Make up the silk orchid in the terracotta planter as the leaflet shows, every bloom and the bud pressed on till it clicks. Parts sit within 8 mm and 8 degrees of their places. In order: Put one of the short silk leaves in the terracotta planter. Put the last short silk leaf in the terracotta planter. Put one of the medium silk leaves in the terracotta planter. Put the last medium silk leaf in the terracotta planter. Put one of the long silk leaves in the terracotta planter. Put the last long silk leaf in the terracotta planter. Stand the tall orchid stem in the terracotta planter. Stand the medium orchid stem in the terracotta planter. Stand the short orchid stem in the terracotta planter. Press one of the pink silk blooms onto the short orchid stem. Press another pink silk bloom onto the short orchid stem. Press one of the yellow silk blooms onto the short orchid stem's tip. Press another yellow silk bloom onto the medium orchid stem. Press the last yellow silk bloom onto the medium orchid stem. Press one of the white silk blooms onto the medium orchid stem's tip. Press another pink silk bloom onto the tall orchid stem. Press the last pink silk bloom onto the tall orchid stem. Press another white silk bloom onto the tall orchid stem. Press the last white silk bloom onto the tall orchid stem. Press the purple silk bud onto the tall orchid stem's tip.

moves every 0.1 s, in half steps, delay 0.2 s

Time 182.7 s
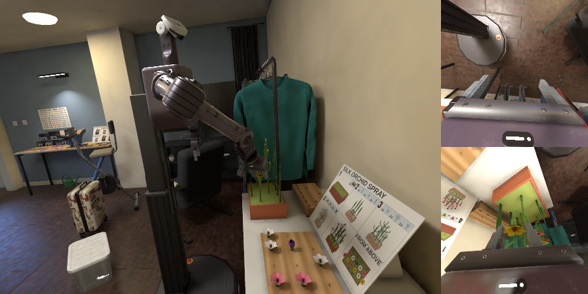C514 R535596481534581548418500557047e475501395 L447604611500600500504500600110e426468644

R496494506
R499490503
R498488501
hold
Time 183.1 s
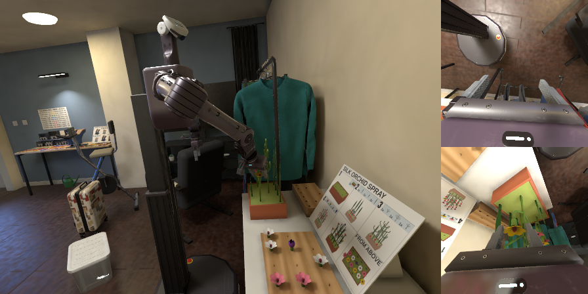C514 R535595482532582547418500557047e475501395 L448604611500600500504500600110e426468643

R497496499502500499500
hold
R498500501
hold
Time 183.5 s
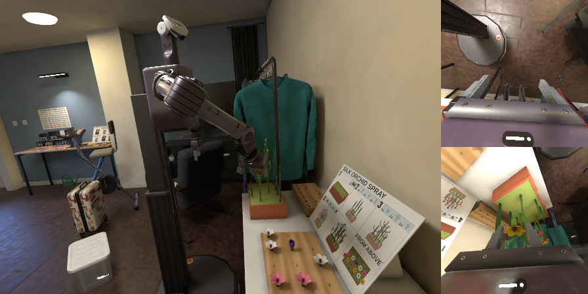C514 R535594482533582547418500557047e475500395 L447604611500600500504500600110e425468643

hold
hold
R497502499
R497506499
R497506499
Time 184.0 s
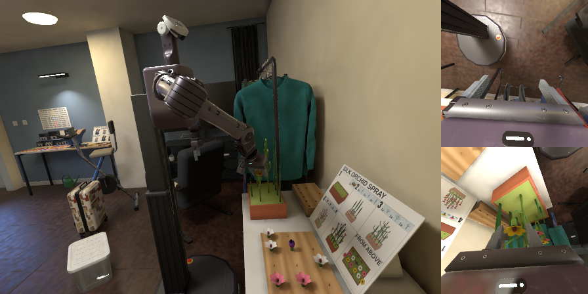C514 R535595482533582547418500557047e475500395 L447604611500600500504500600110e426468643

R498504501500500500510
R498502501500500500508
hold
hold
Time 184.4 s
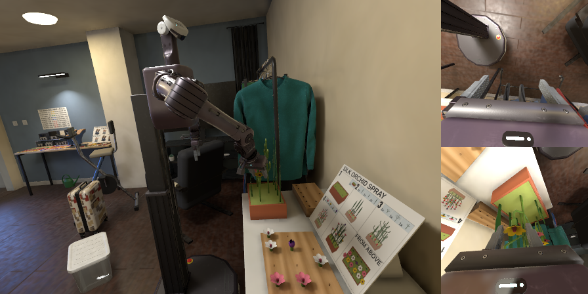C514 R535596482533582547418500557047e475501395 L447604611500600500504500600110e426468643

hold
hold
R499498498
hold
hold
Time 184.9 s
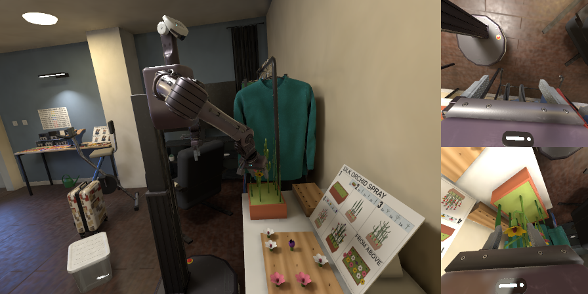C514 R535596482532582547418500557055e475501395 L447604611500600500504500600110e426468643

hold
R491482491
R485466478
R480464468500506500500
R478470459500512500500
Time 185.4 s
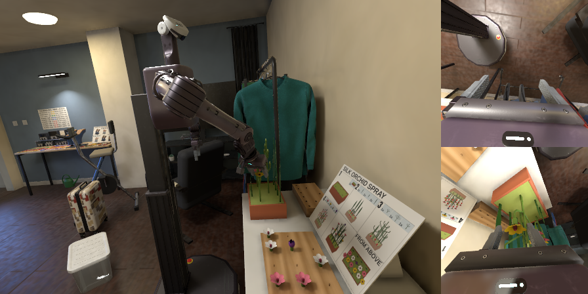C514 R533591479533582547418500557055e472499393 L448604611500600500504500600110e426468643

R481488451500520500500
R485508450500528500503
R486524453502532499500
R490534456502534499500
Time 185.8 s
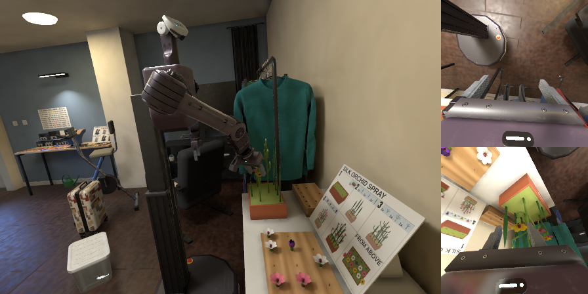C514 R530589470539582542427500569055e460495390 L447604611500600500504500600110e426468643

R490544461500536500500
R491548467500536500500
R490552474500536500500
R492554479499536498500
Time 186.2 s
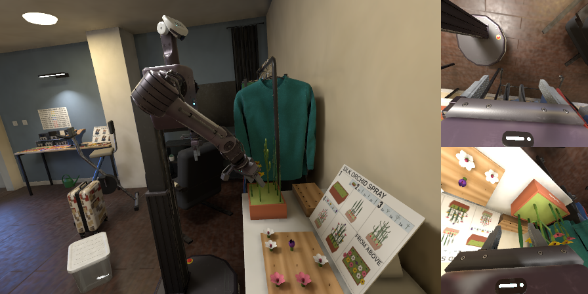C514 R528599461549582530448499586058e458497390 L447604611500600500504500600110e426468643

R491556478497536499500e531528509
R490554476500536500500e533530513
R493558472500536500500
R492568470500536500500
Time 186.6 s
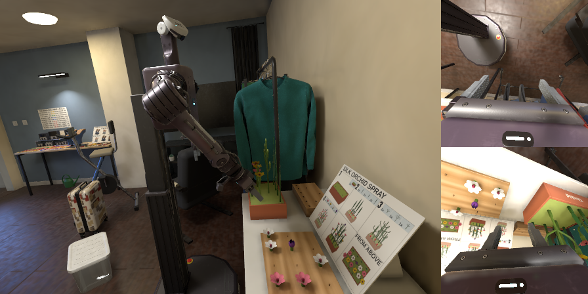C514 R527611456556582515474500597058e464503392 L447604611500600500504500600110e425468643

R497576470500536500500
R504580471500534500500
R511574477500526500500
R516564483500516500500e530542530
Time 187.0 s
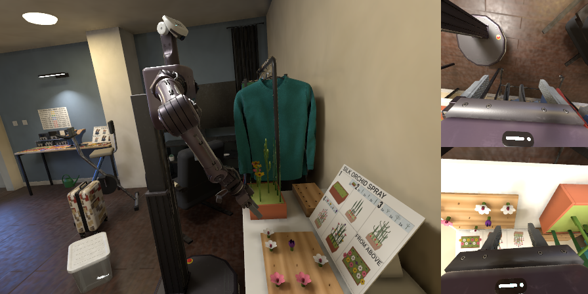C514 R527628449557582499502500600058e471515397 L447604611500600500504500600110e426468643

R517546489500508500500
R513526496
R504510500
hold
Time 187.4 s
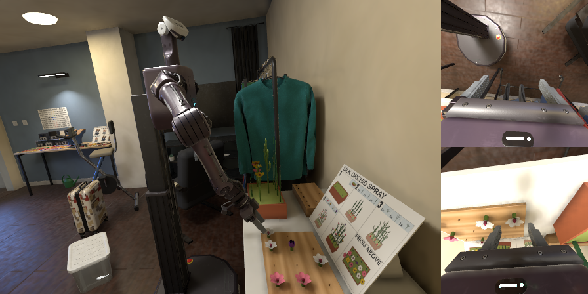C514 R531639447557582495510499600058e475522402 L448604611500600500504500600110e425468643

hold
hold
hold
hold
R499500498
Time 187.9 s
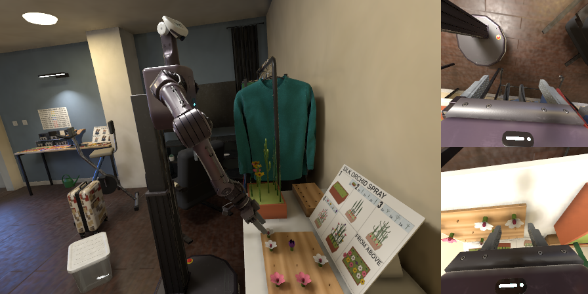C514 R531639447557582495509499600058e475522402 L447604611500600500504500600110e425468643

hold
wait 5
R504508500
R513518500
R517524498
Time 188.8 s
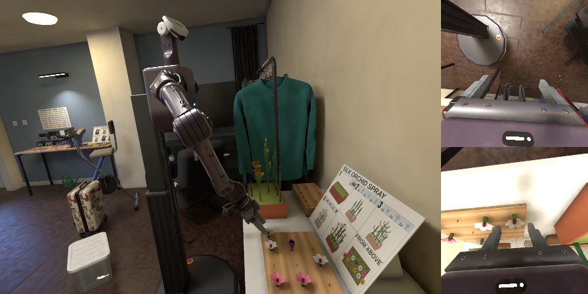C514 R531640447557582495509500600058e476522403 L447604611500600500504500600110e425468643

R517526498499502498500
R513520500
R508512498500500500500
R504506498
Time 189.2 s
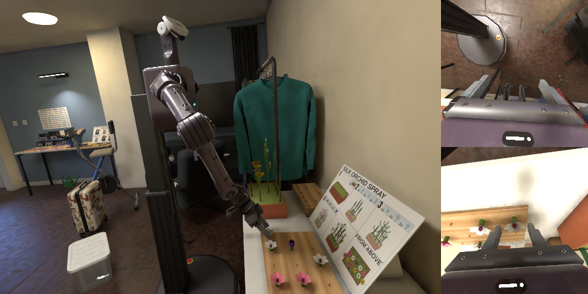C514 R535645447557582494510500600058e478526406 L448604611500600500504500600110e425468643

hold
hold
R499498498500500500460
R499498498500500500460
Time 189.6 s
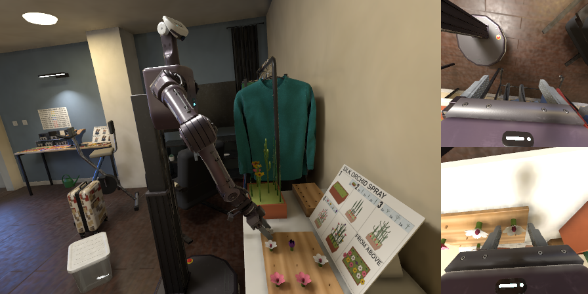C514 R536647447557582495510500600058e478527407 L447604611500600500504500600110e425468643

R497498499500500500460
R498500501500500500460
R498500501500500500490
R497498499500500500490
R497498499500500500490
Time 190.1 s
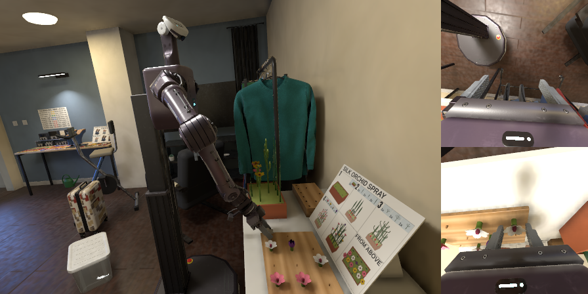C514 R536647446557582494510500600047e478527407 L447604611500600500504500600110e425468643

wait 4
R500480500
R501458502500498500500
R504436505500492500500e493456472
R510418506500486500500e490442465
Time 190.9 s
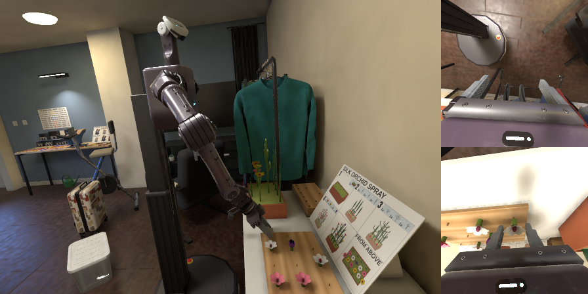C514 R536642447557582495509500600047e477524405 L448604611500600500504500600110e425468643

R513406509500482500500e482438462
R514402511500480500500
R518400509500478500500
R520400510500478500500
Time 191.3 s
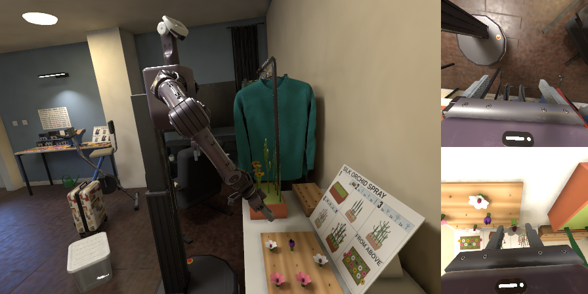C514 R539622449557582502496500600047e473511397 L447604611500600500504500600110e425468643

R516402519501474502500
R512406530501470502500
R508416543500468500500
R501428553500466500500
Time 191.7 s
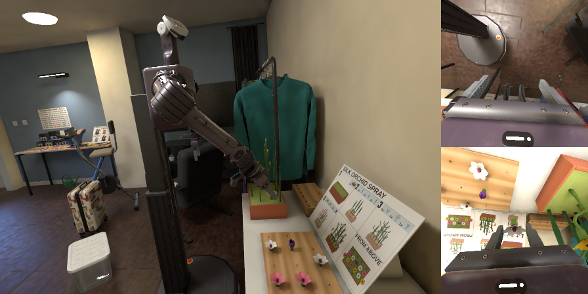C514 R543600453555582514476500597048e466500392 L447604611500600500504500600110e425468643

R495440563500464500500e511480499
R489452570500464500500
R487460573500466500500
R485466574500466500500
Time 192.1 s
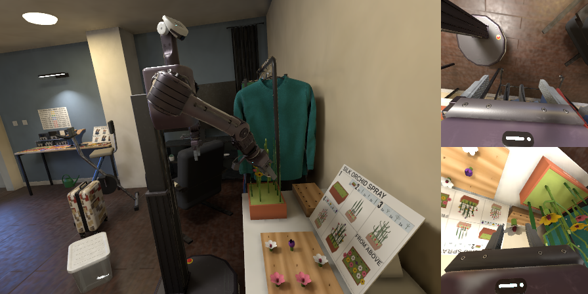C514 R542587467550582528451500587047e467496391 L447604611500600500504500600110e425468643

R484468577502464499500
R481472576502464499500
R479478572500468500500
R482484564500472500500
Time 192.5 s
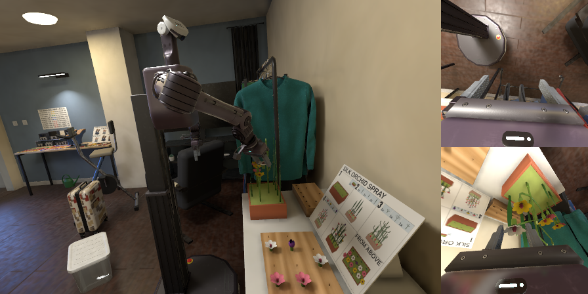C514 R539580484541582541429500571047e474497394 L447604611500600500504500600110e425468643

R487490551500478500500
R490498534502486499500
R493508517502492499500
R495514504
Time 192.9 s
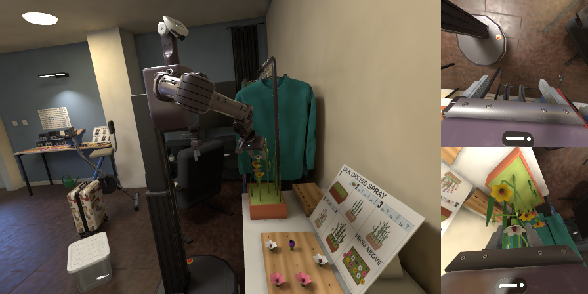C514 R536578495533582547418500558047e482498397 L448604611500600500504500600110e425468643

R497510499
Re504492500
hold
hold
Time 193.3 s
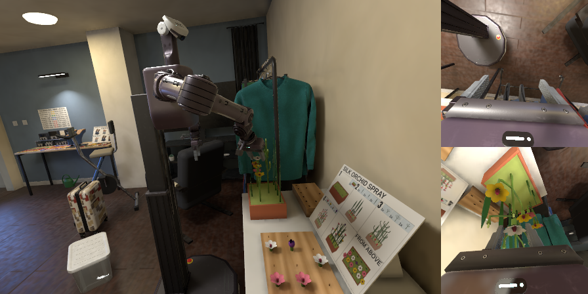C514 R536580496533582548418500557047e483499398 L447604611500600500504500600110e425468643

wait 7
R498500501
R498502501
R498504501
R498504501
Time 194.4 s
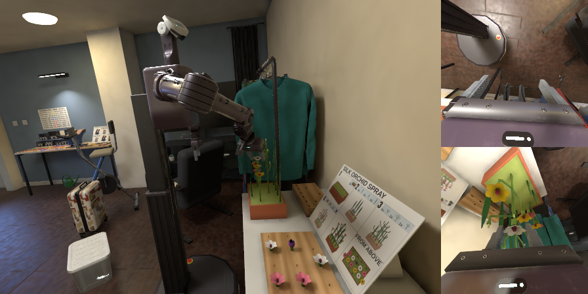C514 R536580496533582548418500557047e483498398 L447604611500600500504500600110e426468643

R497504499
R497504499
R497504499
R497506499
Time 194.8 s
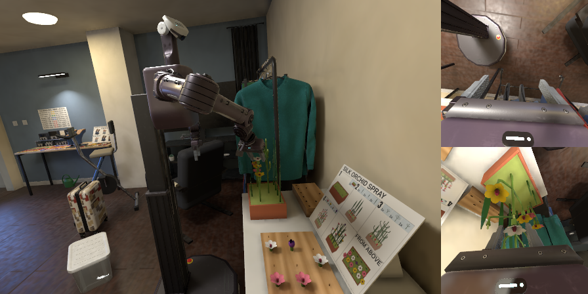C514 R536581496533582548418500557047e483499398 L447604611500600500504500600110e426468643

R497506499
R497504499
hold
hold
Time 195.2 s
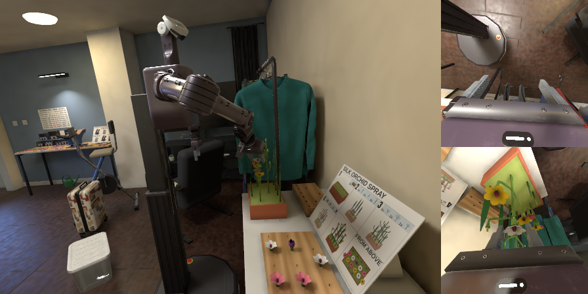C514 R536583496533582548418500557047e484500399 L447604611500600500504500600110e426468643

hold
R499504498
R499510498
R499512498
R498514496
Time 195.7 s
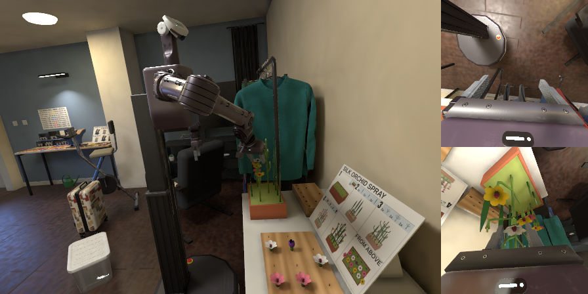C514 R536584496533582547418500557047e484500399 L447604611500600500504500600110e426468643

R496518495
R496520495
R496520495
R496518495
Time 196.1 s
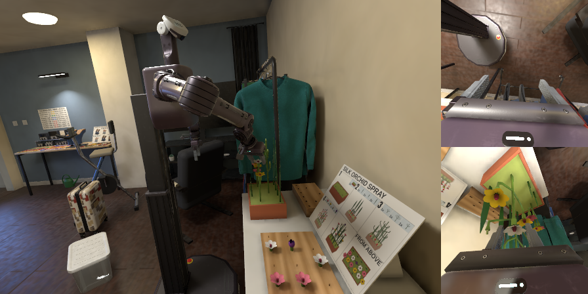C514 R536584497534581548418500557047e484500399 L447604611500600500504500600110e426468643

R496512495
R496504495
R496496495
R498490496
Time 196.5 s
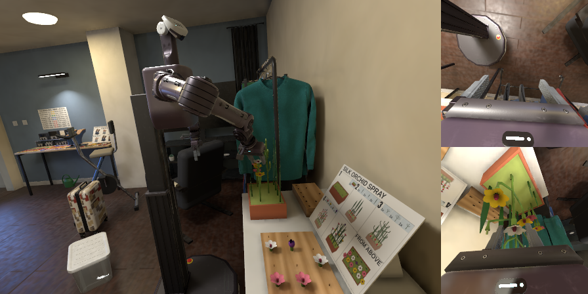C514 R536584496533581548418500557047e483500399 L447604611500600500504500600110e426468643

R497488499
hold
hold
hold
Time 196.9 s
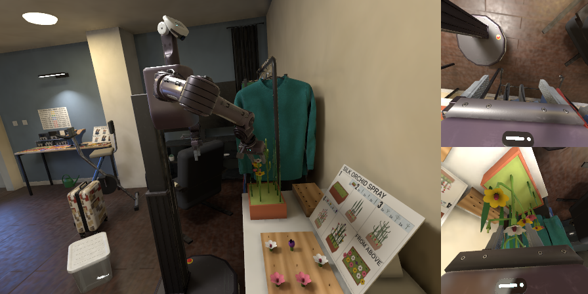C514 R536583496533582548418500557047e483500398 L447604611500600500504500600110e425468643

R499498498498500501500
hold
hold
hold
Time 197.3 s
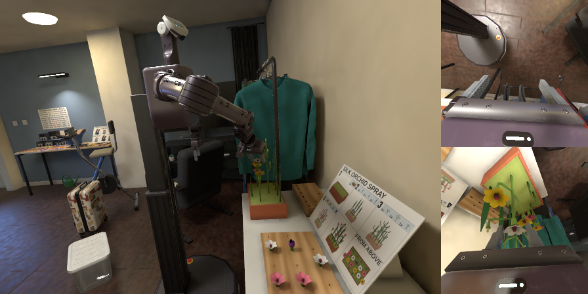C514 R536583496532582547418500557047e484500399 L447604611500600500504500600110e425468643

hold
hold
R496500497
hold
R496500497
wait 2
R497504499
R497506499
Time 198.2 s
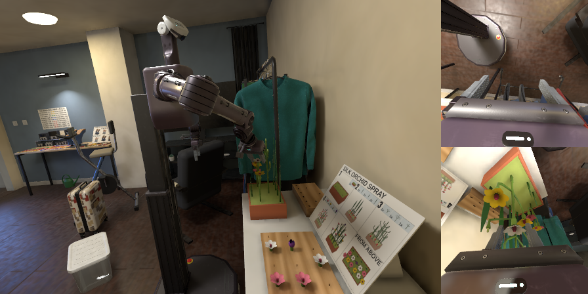C514 R536583496532582547418500557047e483500399 L447604611500600500504500600110e425468643

R499506498
R498504496500500500510
R496502497500500500508
hold
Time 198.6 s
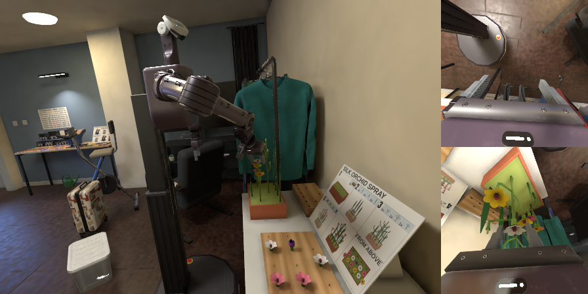C514 R536584496532582547418500557047e483500399 L447604611500600500504500600110e426468643

hold
hold
hold
hold
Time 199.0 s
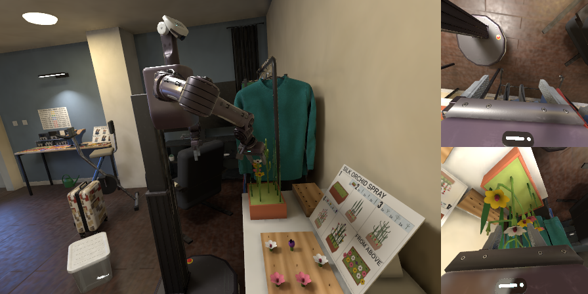C514 R536584496532582547418500557055e483500399 L447604611500600500504500600110e426468643

hold
hold
R491482491
R486468480
R483474466500504500500
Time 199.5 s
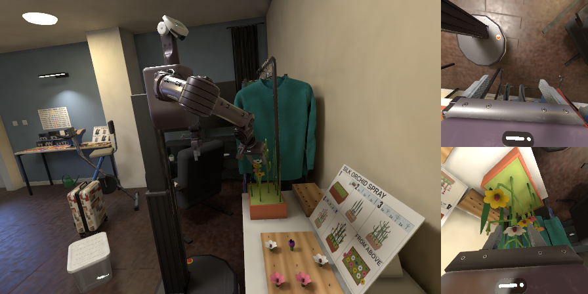C514 R536584496532582547418500557055e482500398 L447604611500600500504500600110e426468643

R484488452500508500500
R484506430500516500500
R483524410500522500503
R482536400500526500500
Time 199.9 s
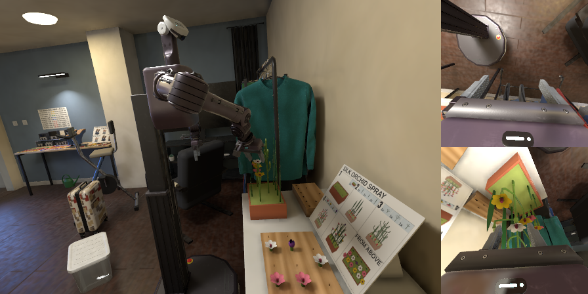C514 R533580487535582546420500560055e471496393 L447604611500600500504500600110e426468643

R483542397502526499500
R485544396501526497500
R486546398499528498500
R487548400500528500500
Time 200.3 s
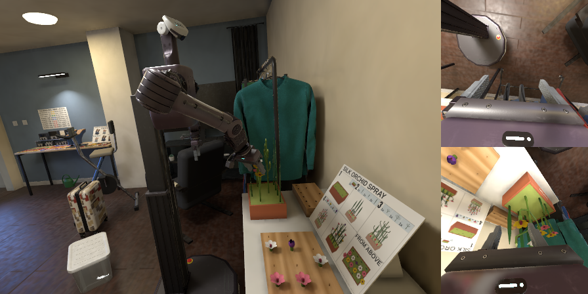C514 R529589462544582537436500576058e453493389 L447604611500600500504500600110e426468643

R486548402500526500500
R486548402500526500500
R486550402500528500500
R486546407500526500500
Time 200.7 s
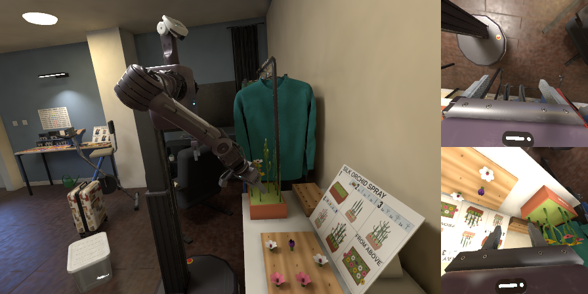C514 R527599442550582529451500587058e447491388 L447604611500600500504500600110e426468643

R487542413500524500500
R489544418500526500500
R488550419498528501500
R486558416498530501500
